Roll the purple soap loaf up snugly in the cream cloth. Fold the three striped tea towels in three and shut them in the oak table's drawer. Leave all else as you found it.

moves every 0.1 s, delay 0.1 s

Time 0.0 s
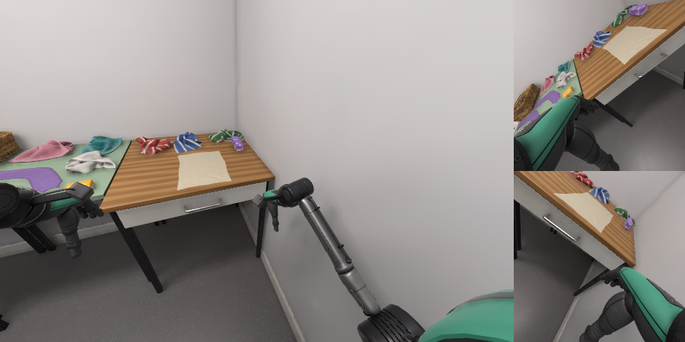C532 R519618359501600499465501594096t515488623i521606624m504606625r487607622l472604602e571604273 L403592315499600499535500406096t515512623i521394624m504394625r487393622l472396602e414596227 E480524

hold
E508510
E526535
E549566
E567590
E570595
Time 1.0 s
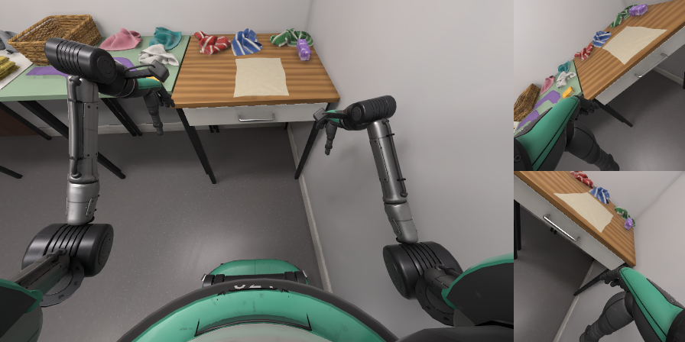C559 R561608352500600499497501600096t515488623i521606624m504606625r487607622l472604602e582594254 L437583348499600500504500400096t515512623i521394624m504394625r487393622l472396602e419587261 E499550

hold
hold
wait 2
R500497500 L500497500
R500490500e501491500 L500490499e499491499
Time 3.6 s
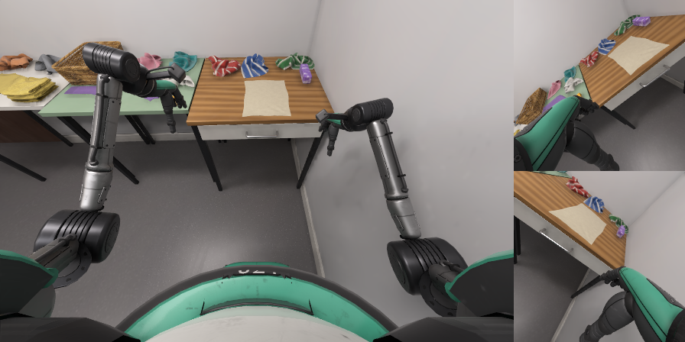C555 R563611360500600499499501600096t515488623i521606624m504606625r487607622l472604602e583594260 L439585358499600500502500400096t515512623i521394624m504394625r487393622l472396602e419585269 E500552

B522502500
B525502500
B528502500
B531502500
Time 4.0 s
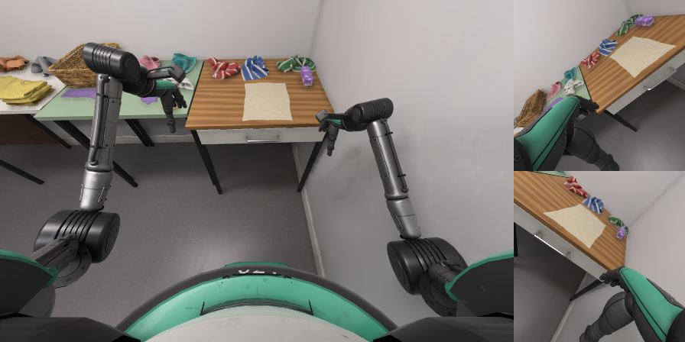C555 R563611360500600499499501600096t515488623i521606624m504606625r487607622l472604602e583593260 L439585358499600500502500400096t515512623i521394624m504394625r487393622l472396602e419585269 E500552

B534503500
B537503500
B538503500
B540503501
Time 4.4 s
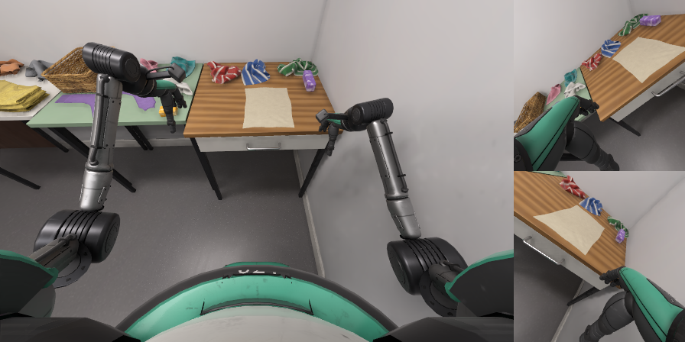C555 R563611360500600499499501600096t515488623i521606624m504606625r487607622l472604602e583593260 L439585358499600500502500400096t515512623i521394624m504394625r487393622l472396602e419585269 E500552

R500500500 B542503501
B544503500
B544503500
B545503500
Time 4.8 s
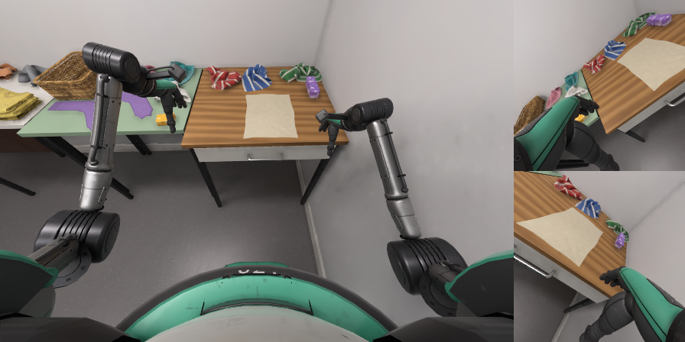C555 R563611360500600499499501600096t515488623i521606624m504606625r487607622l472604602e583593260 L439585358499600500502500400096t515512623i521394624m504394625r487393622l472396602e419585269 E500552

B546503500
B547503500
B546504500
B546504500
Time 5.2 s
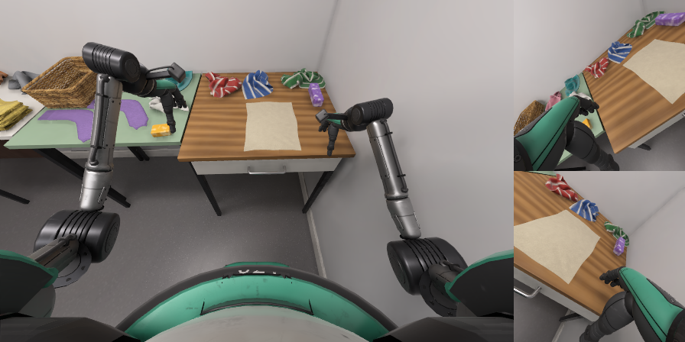C555 R563611360500600499499501600096t515488623i521606624m504606625r487607622l472604602e583593260 L439585358499600500502500400096t515512623i521394624m504394625r487393622l472396602e419585269 E500552

B545503500
B544503500
B543503500
B542503500
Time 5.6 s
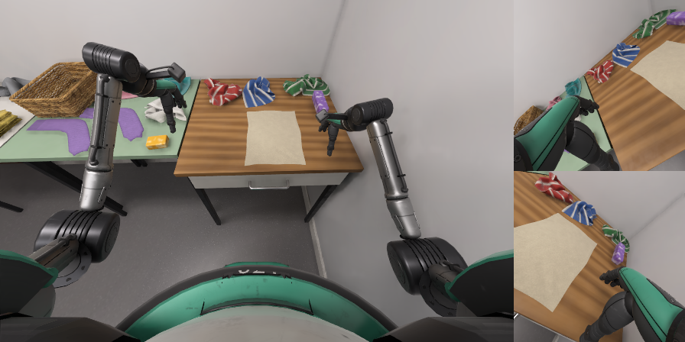C555 R563611359500600499499501600096t515488623i521606624m504606625r487607622l472604602e583593260 L439585358499600499502500400096t515512623i521394624m504394625r487393622l472396602e419585268 E500552

B540503501
B538503501
B536503500
B534502500
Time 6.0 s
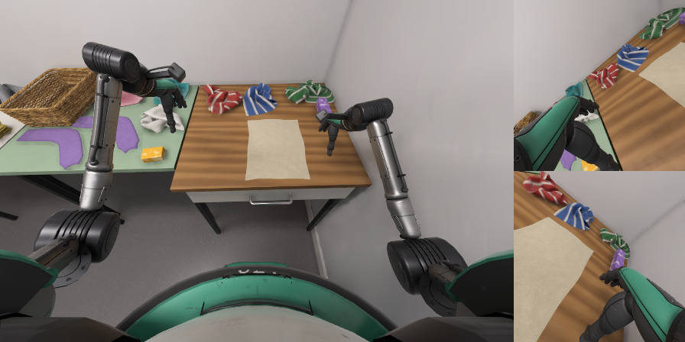C555 R563611359500600499499501600096t515488623i521606624m504606625r487607622l472604602e583593260 L439585358499600499502499400096t515512623i521394624m504394625r487393622l472396602e419585268 E500552

B531502500
B528502500
B525502500
B522502500
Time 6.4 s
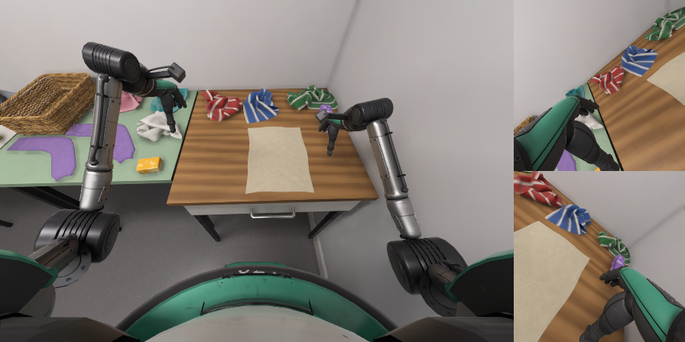C555 R563611359500600499499501600096t515488623i521606624m504606625r487607622l472604602e583593260 L439585358499600499502499400096t515512623i521394624m504394625r487393622l472396602e419585268 E500552

B519501500
B515501500
B511501500
B508501500
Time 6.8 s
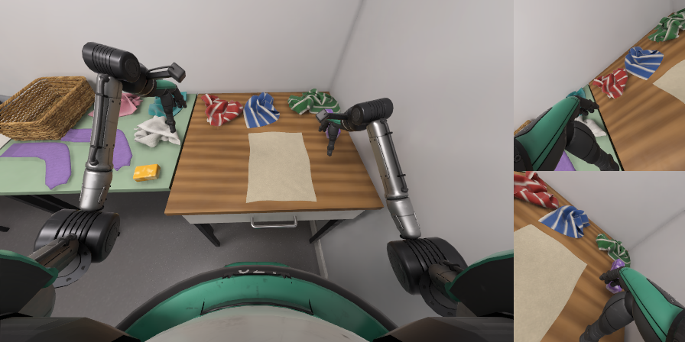C555 R563611359500600499499501600096t515488623i521606624m504606625r487607622l472604602e583593260 L439585358499600499502499400096t515512623i521394624m504394625r487393622l472396602e419585268 E500552

hold
hold
hold
hold
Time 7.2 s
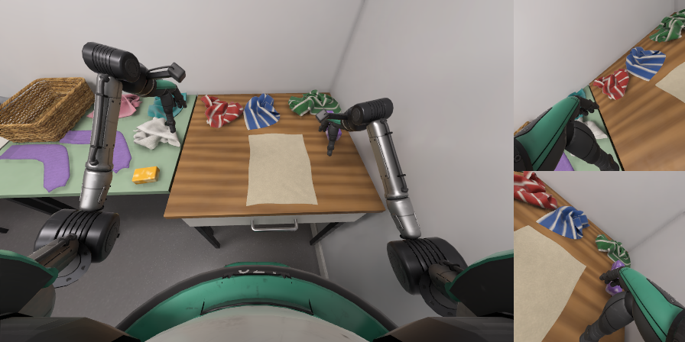C555 R563611359500600499499501600096t515488623i521606624m504606625r487607622l472604602e583593260 L439585358499600499502499400096t515512623i521394624m504394625r487393622l472396602e419585268 E500552

hold
hold
R501499503500503500500t500502501i500498501m500497500r500497500l500498501
R503499505501507501500t500508501i500492501m500492500r500492500l500494503
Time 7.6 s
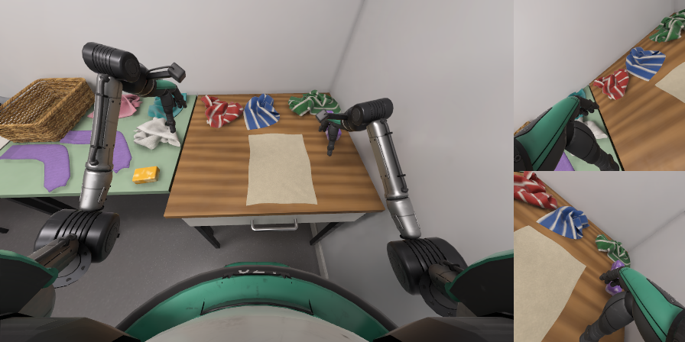C555 R563611360500600499499501600096t515488623i521606624m504606625r487607622l472604602e583593260 L439585358499600500502500400096t515512623i521394624m504394625r487393622l472396602e419585269 E500552

R505498508501512502500t500505501i500495501m500499500r500495500l500496502
R506498510501515503500t500520503i500490502m500494500r500493500l500495503
R506497512502517503500t500504500i500497500r500497500l500501500
R506497512502517502500i500497500r500496500l500501500
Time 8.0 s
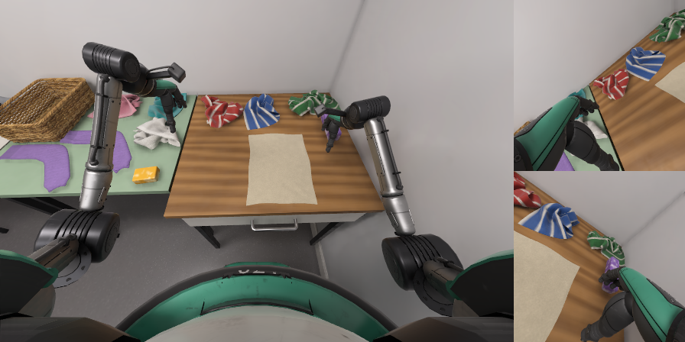C555 R565610363498600500514500599089t515496625i521599626m504602625r488600622l472599605e581594262 L439585358499600500502500400096t515512623i521394624m504394625r487393622l472396602e419585269 E500552

R506497512502517502500t500497499i500502499m500499500l500498501
R506497512501517502500t500518500i500491501m500494500
R506497511501517502500t500499500i500499500m500498500l500499500
R507497511502516502500l501499501
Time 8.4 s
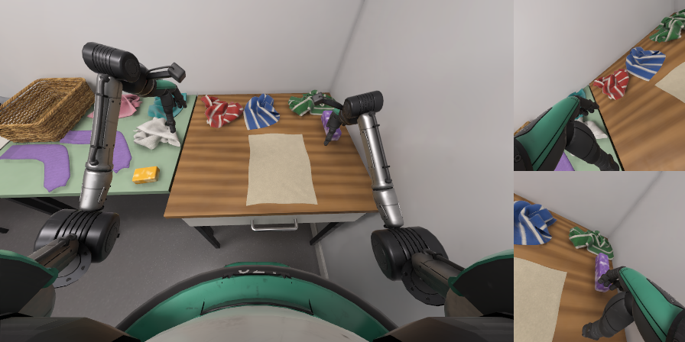C555 R567609368495600503537499593078t515503625i521595626m504597625r488596622l472598606e576593266 L439585358499600500502500400096t515512623i521394624m504394625r487393622l472396602e419585269 E500552

R506498511502516503500i500505499
R506497512502517503500l501498501e497493512
R506497512501517502500l500499500e502491514
R507497512501517502500e501490514
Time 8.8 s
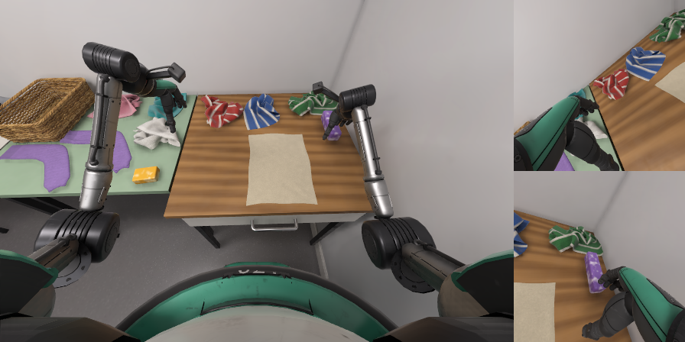C555 R569608373492599507558499581081t515499625i521595626m504595625r488596622l473596606e572591270 L439585358499600500502500400096t515512623i521394624m504394625r487393622l472396602e419585269 E500552

R507498512501517502500e500490514
R506498512502516502500l500501500e501489514
R507499512502516502500e498490514
R508500514502517502500e493489515
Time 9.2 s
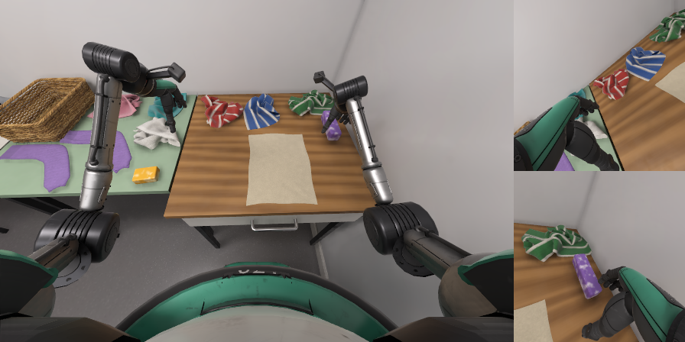C555 R572607378491599511576499565082t515499625i521596626m504595625r488596622l472596606e573587276 L439585358499600500502500400096t515512623i521394624m504394625r487393622l472396602e419585269 E500552

R508501516503517502500e495487516
R508503517503517501500e499484517
R509503517503517501500e500481518
R510503517503517501500e498479519
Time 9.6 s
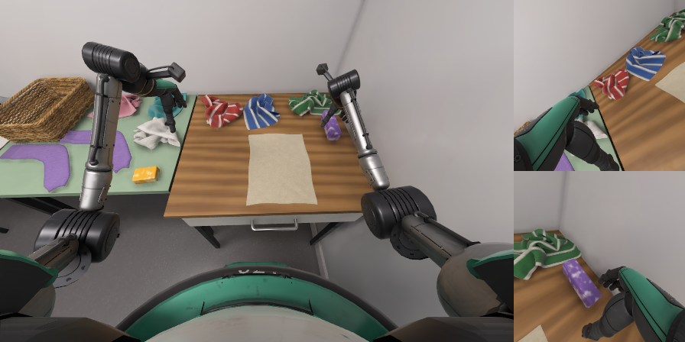C555 R575608384492598516589500545082t515499625i521596626m504595625r488596622l472597606e571581283 L439585358499600500502500400096t515512623i521394624m504394625r487393622l472396602e419585269 E500552

R510503517503517501500e493478519
R510504517503516501500
R509503518503516501500
R508502517503516500500
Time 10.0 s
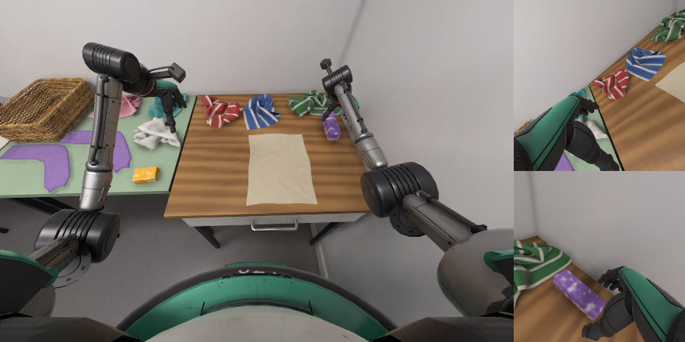C555 R579610392495597522598500522082t515499625i521596626m504595625r488596622l472596606e568572291 L439585358499600500502500400096t515512623i521394624m504394625r487393622l472396602e419585269 E500552

R507502514502514500500
R505502509501510500500
R503501504501505500500
R501500501
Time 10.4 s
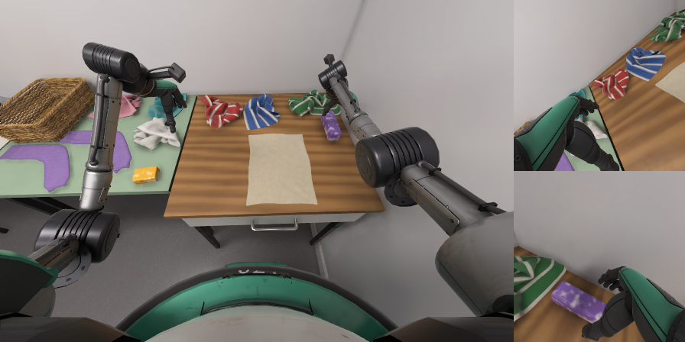C555 R582611398499597525600500503082t515499625i521596626m504595625r488596622l472596606e562558299 L439585358499600500502500400096t515512623i521394624m504394625r487393622l472396602e419585268 E500552

hold
hold
R500505501503501500500
R501511502506501500500
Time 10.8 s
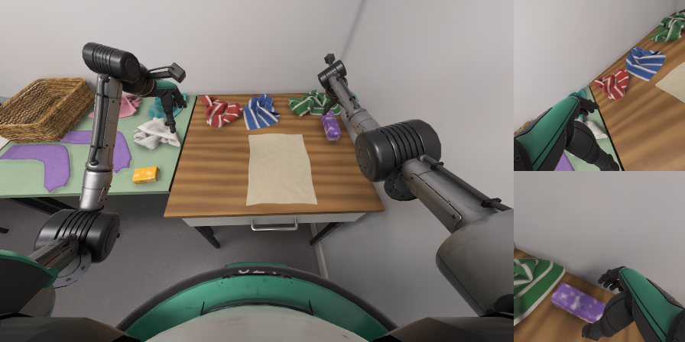C555 R582611399500596526600500502082t515499625i521596626m504595625r488596622l472596606e561557300 L439585358499600500502500400096t515512623i521394624m504394625r487393622l472396602e419585269 E500552

R502518504509501500500
R503521505512501500500
R502522504511501500500
R501521503508500500500
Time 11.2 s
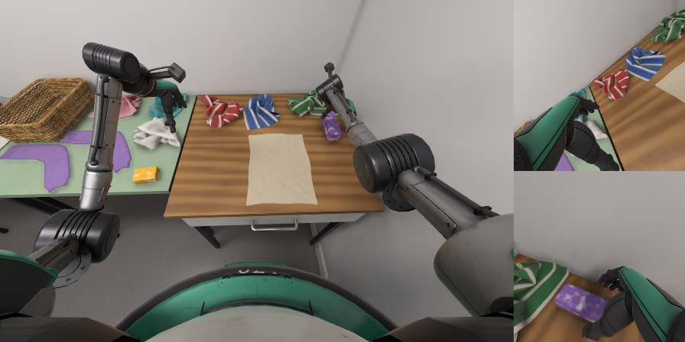C555 R583618401500592539600500500082t515499625i521596626m504595625r488596622l472596606e562563297 L439585358499600500502500400096t515512623i521394624m504394625r487393622l472396602e419585269 E500552

R500519502505500500500
R500518501504500500500
R500514501503500500500
R500510501502500500500
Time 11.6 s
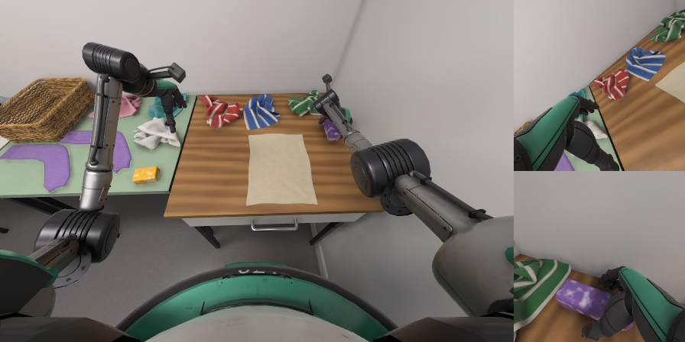C555 R584626402500589546600500500082t515499625i521596626m504595625r488596622l472596606e562565296 L439585358499600500502500400096t515512623i521394624m504394625r487393622l472396602e419585268 E500552

R500505500
hold
hold
hold
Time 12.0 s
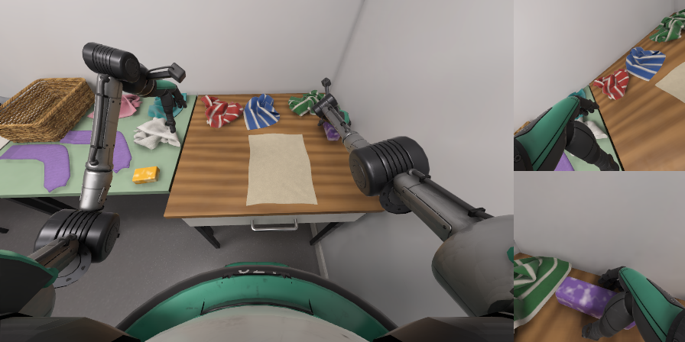C555 R584628402500588547600500500082t515499625i521596626m504595625r488596622l472596606e561564297 L439585358499600500502500400096t515512623i521394624m504394625r487393622l472396602e419585269 E500552

Rt500501500i500498500m500497500r500497500
Rt500504500i500496500m500495500r500495500l500498501
Ri500496500m500495500r500495500
Rt500503500i500496500m500495500r500495500l500498501
Rt500503500i500496500m500495500r500495500l500496502
Rt500503500i500496500m500495500r500495500l500496502
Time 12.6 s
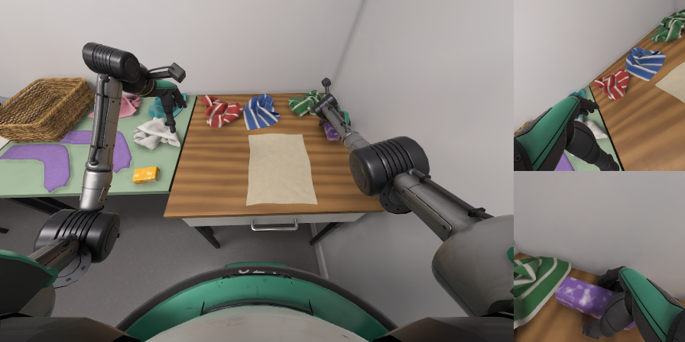C555 R584628402500588547600500500073t515502625i521591626m504590625r488591622l472595607e561564297 L439585358499600500502500400096t515512623i521394624m504394625r487393622l472396602e419585269 E500552

Rt500503500i500496500m500495500r500495500l500496501
Rt500503500i500495500m500495500r500495500l500501500
R499500500t500503500i500495500m500495500r500495500
Rt500503500i500495500m500495500r500495500
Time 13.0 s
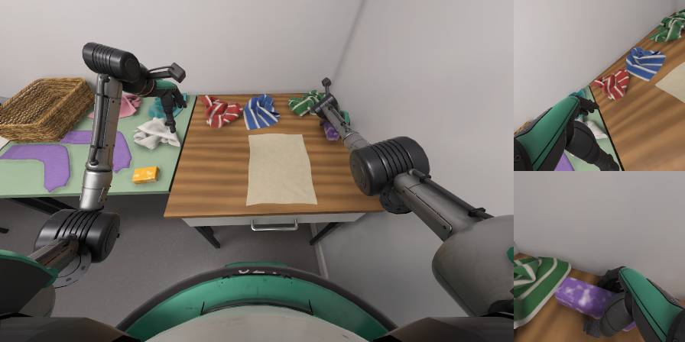C555 R584628402500588547600500500064t515505625i521586625m504584625r488584622l473589609e561564297 L439585358499600500502500400096t515512623i521394624m504394625r487393622l472396602e419585269 E500552

Rt500503500i500495500m500495500r500495500
Rt500504500i500495500m500495500r500495500
Ri500495500m499500500r500495500
Rt500504500i500495500m500501500r500495500
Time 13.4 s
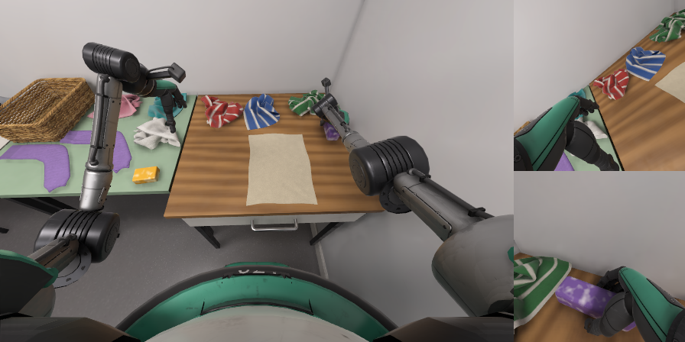C555 R583628402500588547600500500055t515509625i521580625m504579625r488579622l473592608e561564297 L439585358499600500502500400096t515512623i521394624m504394625r487393622l472396602e419585268 E500552

Rt500504500i500495500r500495500
Rt500504500i500499500r500501500
Rt500504500i500501500r500502500
Rt500504500
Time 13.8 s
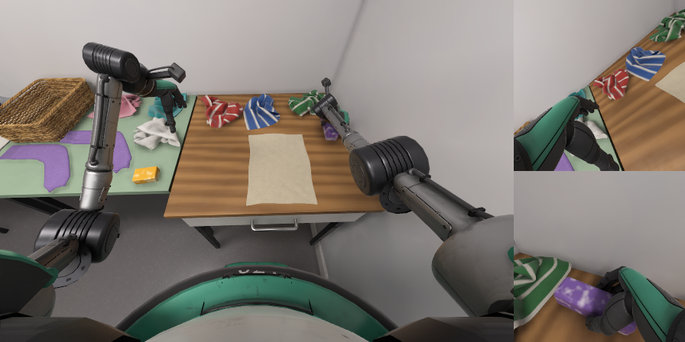C555 R583628402500588547600500500049t515514625i521576626m504580625r488575622l473592608e561564297 L439585358499600500502500400096t515512623i521394624m504394625r487393622l472396602e419585268 E500552

Rt500506499i500495499m500498499r500499500l500499500
Rt501517497i500488498m500495499r500497499l500498501
Rt502528493i500483496m500492498r500496499
Rt502530492i499482496m500493498r500496499
Rt502531492i499480496m500492499
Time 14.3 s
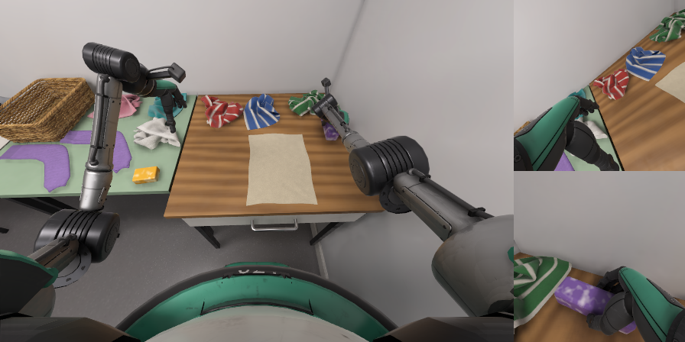C555 R583628402500588547600500500043t515518624i521575625m504576624r488575621l473589609e561564297 L439585358499600500502500400096t515512623i521394624m504394625r487393622l472396602e419585268 E500552

hold
Rl500499500
hold
hold
Rt503531491l500499500
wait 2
R499494499l500499500
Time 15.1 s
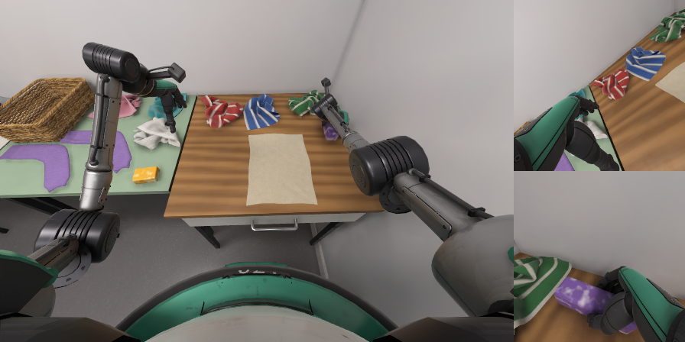C555 R583628402500588547600500500042t515518624i521575626m504575625r487575621l473587609e561564297 L439585358499600500502500400096t515512623i521394624m504394625r487393622l472396602e419585268 E500552

R498488498
R496479496
R494474494
R491474490501496500500
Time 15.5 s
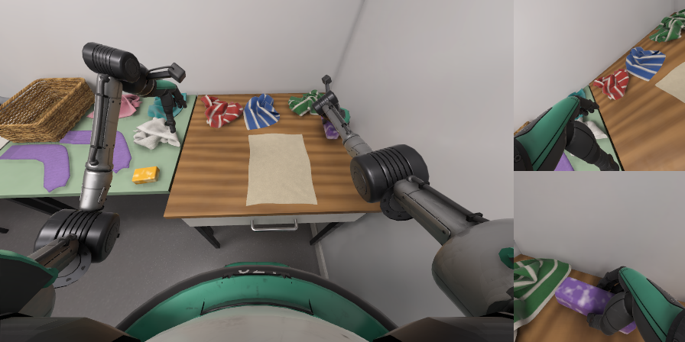C555 R583624401500589547600500500042t515518624i521575626m504575625r487575621l473586609e563568294 L439585358499600499502499400096t515512623i521394624m504394625r487393622l472396602e419585268 E500552

R487480488501492500500m500493498l500499500
R482489485500488500500e516524478
R479494484500485500500e518522477
R477497482500483500500
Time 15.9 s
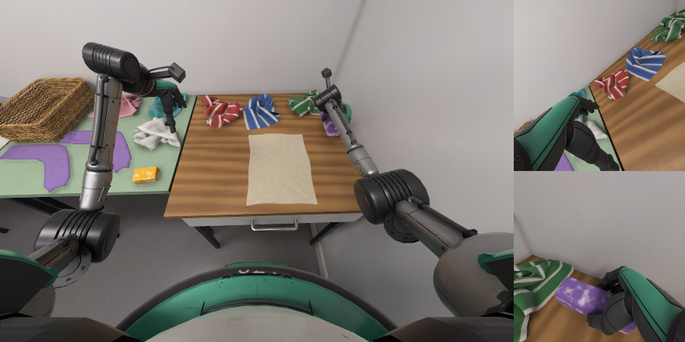C555 R578617396496588547600500509042t515518624i521575626m504575625r487575621l473586609e568578287 L439585358499600499502499400096t515512623i521394624m504394625r487393622l472396602e419585268 E500552

R477497482500482500500
R477496482500482500500t502530492m501492498l500499500
R478496482500482500500
R478496483501483501500
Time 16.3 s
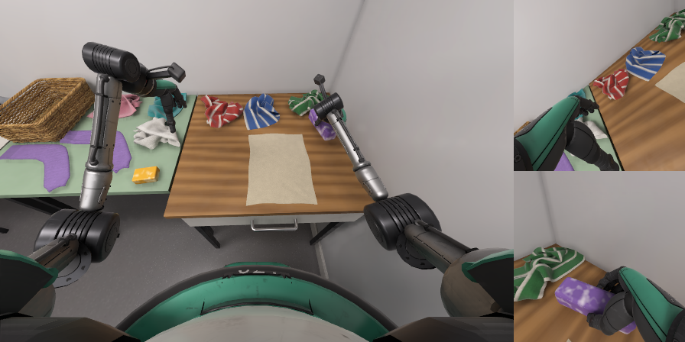C555 R568616389485589544594500533042t515518624i521575626m504575625r487575621l473585609e574586277 L439585358499600499502499400096t515512623i521394624m504394625r487393622l472396602e419585268 E500552

R478496483501483500500
R478496482500483500500
R478497482500482500500
R478497483500482500500
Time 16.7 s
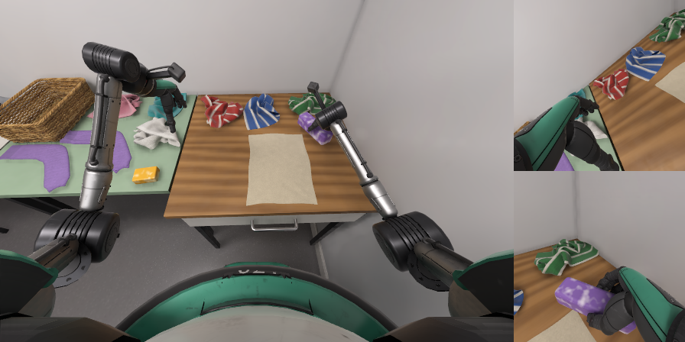C555 R559615381475588539583500555042t515518624i521575626m504575625r487575621l473584609e579590269 L439585358499600499502499400096t515512623i521394624m504394625r487393622l472396602e419585268 E500552

R478497483500483500500
R479499483500483501500
R481502482500483501500e515500488
R482503482500483500500
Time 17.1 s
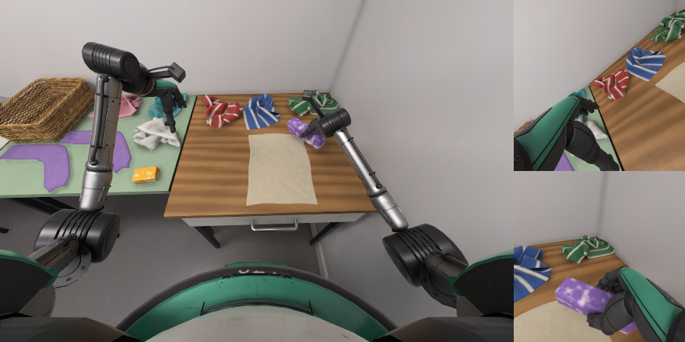C555 R549615374465588531567500574042t515518624i521575626m504575625r487575621l473584609e583592264 L439585358499600499502500400096t515512623i521394624m504394625r487393622l472396602e419585268 E500552

R482503482500483500500
R482503483500483500500
R482503483500483500500
R482503483500483501500
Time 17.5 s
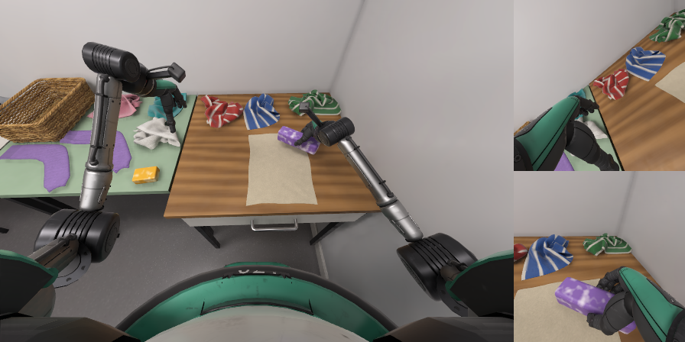C555 R542617367459589522547500588042t515518624i521575626m504575625r487575621l473584609e589591259 L439585358499600499502500400096t515512623i521394624m504394625r487393622l472396602e419585268 E500552

R482503482500483501500
R482503483500483500500
R482503483500483500500
R481503483500482500500
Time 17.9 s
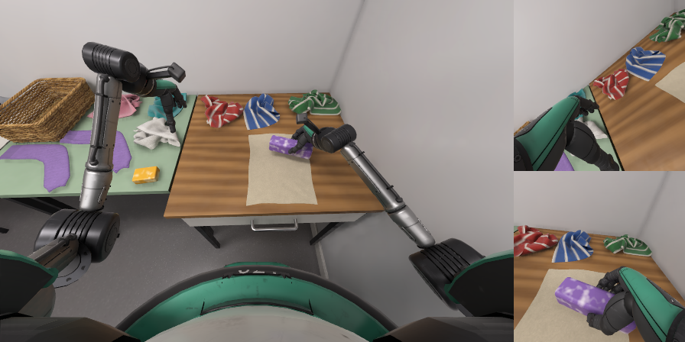C555 R534619359455588512525500597042t515518624i521575626m504575625r487575621l473584609e593590257 L439585358499600500502500400096t515512623i521394624m504394625r487393622l472396602e419585268 E500552

R482503483500483500500
R485502486500486500500
R489501490500490501500
R494499495
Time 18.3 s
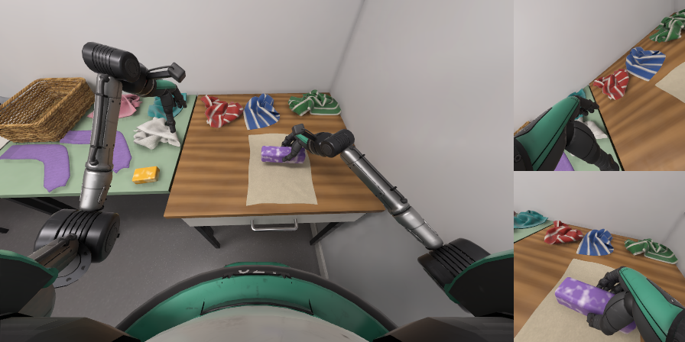C555 R527621352454589501501500600042t515518624i521575626m504575625r487575621l473584609e596589256 L439585358499600500502500400096t515512623i521394624m504394625r487393622l472396602e419585268 E500552

hold
R502499500500500500500
R502499500
hold
R504498500 B500501500
R507499500 B500504500
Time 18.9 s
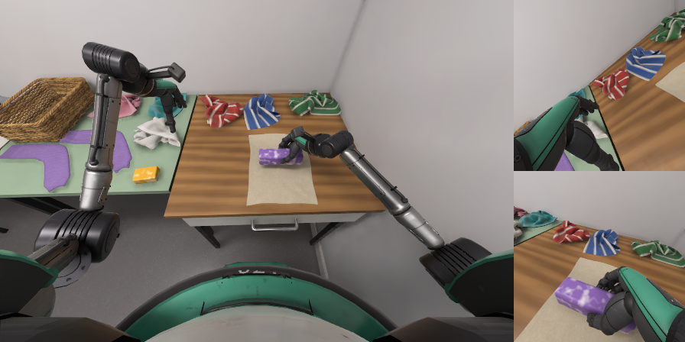C555 R525621351453588498497500600042t515518624i521575626m504575625r487575621l473584609e597588256 L439585358499600500502500400096t515512623i521394624m504394625r487393622l472396602e420585269 E500552

R511499500 B500507500
R513499500 B500510500
R513498500 B500512500
R513498500 B500515500
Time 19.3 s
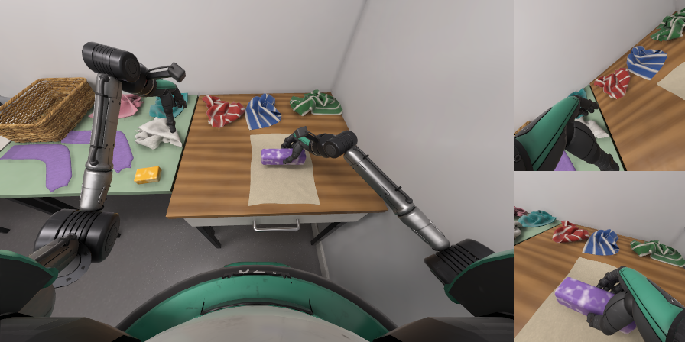C555 R528621351453588498497500600042t515518624i521575626m504575625r487575621l473584609e598588255 L439585358499600499502499400096t515512623i521394624m504394625r487393622l472396602e419585268 E500552

R514498500 B500516500
R515499500 B500516500
R515499500 B500515500
R515499500 B500514500
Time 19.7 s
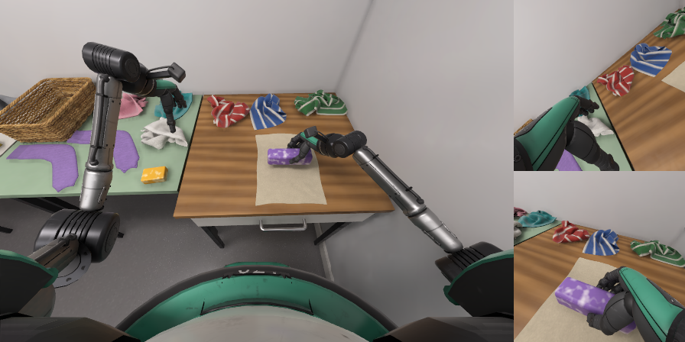C555 R534621351453588498497500600042t515518624i521575626m504575625r487575621l473584609e602586254 L439585358499600500502500400096t515512623i521394624m504394625r487393622l472396602e419585268 E500552

R513498499 B500512500
R510498499e508494498 B500510500
R508498500 B500507500
R505499500t501530492m500491497r500497500l500499500 B500504500
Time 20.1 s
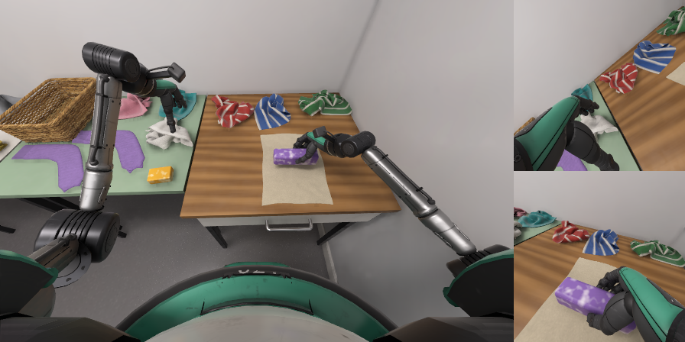C555 R539621351453588499497500600042t515518624i521575626m504575625r487575621l473584609e604584253 L439585358499600500502500400096t515512623i521394624m504394625r487393622l472396602e419585268 E500552

hold
hold
hold
hold
